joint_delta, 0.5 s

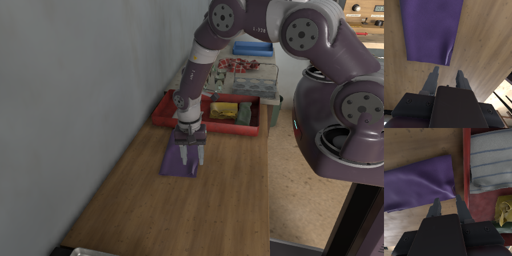R joints 1 52 25 78 1 26 -7, 487 -193 843, -3 1 -100, 9 -100 -1, 38. L joints -23 50 24 83 0 28 -58, 433 28 850, -8 3 -100, -99 -15 7, 44. Torso joints 776. Base. Camera 251 685 1419, 23 -81 -55, -97 -26 -2

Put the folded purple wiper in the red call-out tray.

R498491496503496509505501 L500482501513499503501500 B500500500
